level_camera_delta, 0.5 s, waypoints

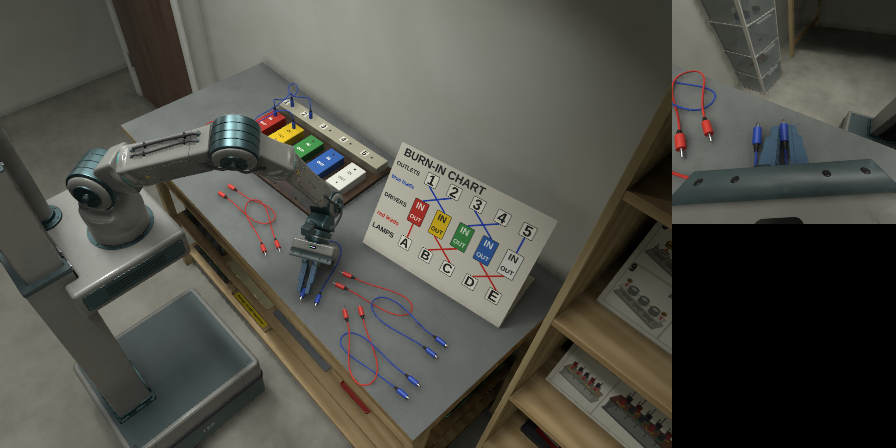R -89 1141 780, -25 60 -76, -95 0 32, 11. Base. Camera 1164, -1 75 66, 100 1 0

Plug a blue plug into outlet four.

R530404617536555477489 B500500500
